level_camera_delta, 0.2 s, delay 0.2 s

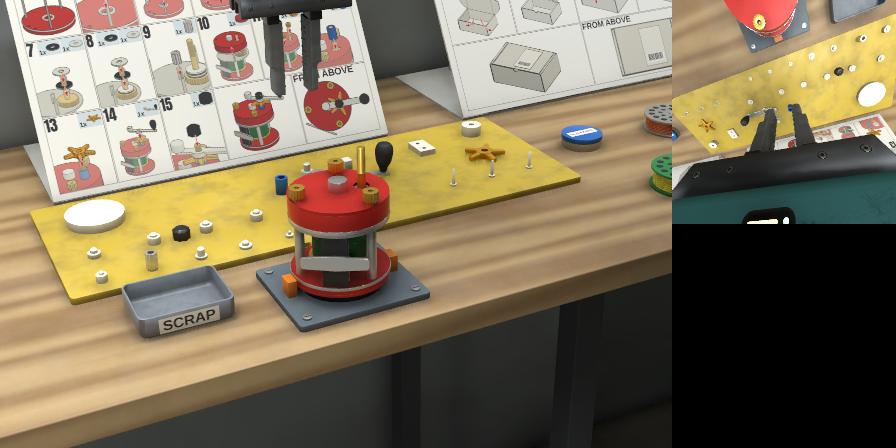R -53 355 1020, 0 100 0, -95 0 -33, 23. Base. Camera 515, -1 45 89, 100 3 0

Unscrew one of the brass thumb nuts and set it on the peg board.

R522497443500618499500 B500500500
